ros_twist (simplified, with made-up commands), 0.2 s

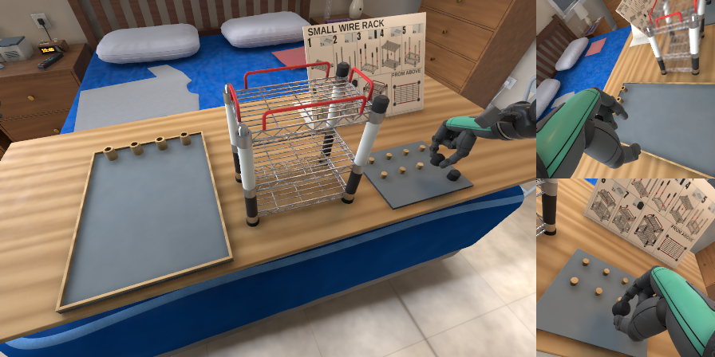R 618 -344 279, -2 9 -100, 96 27 1, 10, tips 15 29 124, 15 64 126, 7 44 65, -10 42 58, -22 41 52. L 383 433 501, -5 -10 -99, -90 44 0, 27, tips 15 -18 124, 15 -76 125, 6 -44 74, -10 -40 66, -22 -39 60. Base. Head 6 39. Camera 144 8 683, 68 8 -73, 10 -100 -1

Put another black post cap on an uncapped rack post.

right_twist: {linear: {x: 0.019, y: 0.143, z: 0.180}, angular: {x: 0.00, y: -0.02, z: 0.28}}
right_gripper: {position: 0.000}
right_thumb: {thumb_x: 0.000, thumb_y: 0.000, thumb_z: 0.000}
right_index: {index_x: 0.000, index_y: 0.000, index_z: 0.000}
right_middle: {middle_x: 0.000, middle_y: 0.000, middle_z: 0.000}
right_ring: {ring_x: 0.000, ring_y: 0.000, ring_z: 0.000}
right_little: {little_x: 0.000, little_y: 0.000, little_z: 0.000}
left_twist: {linear: {x: 0.000, y: 0.000, z: 0.000}, angular: {x: 0.00, y: 0.00, z: 0.00}}
left_gripper: {position: 0.027}
left_thumb: {thumb_x: 0.000, thumb_y: 0.000, thumb_z: 0.000}
left_index: {index_x: 0.000, index_y: 0.000, index_z: 0.000}
left_middle: {middle_x: 0.000, middle_y: 0.000, middle_z: 0.000}
left_ring: {ring_x: 0.000, ring_y: 0.000, ring_z: 0.000}
left_little: {little_x: 0.000, little_y: 0.000, little_z: 0.000}
cmd_vel: {linear: {x: 0.000, y: 0.000}, angular: {z: 0.00}}
head: {pan: 0.00, tilt: 0.00}
